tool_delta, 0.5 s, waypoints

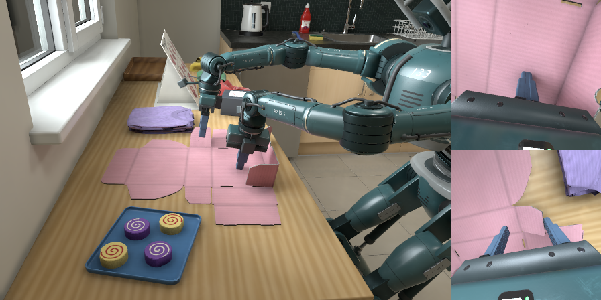R -58 430 1041, -14 99 -5, -5 4 100, 72. L 60 472 883, -15 97 21, 99 14 6, 0. Base. Camera 488, 2 43 90, 100 -4 0

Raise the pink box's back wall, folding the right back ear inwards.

R500438492522499499498 L500503509499501500500 B500500500
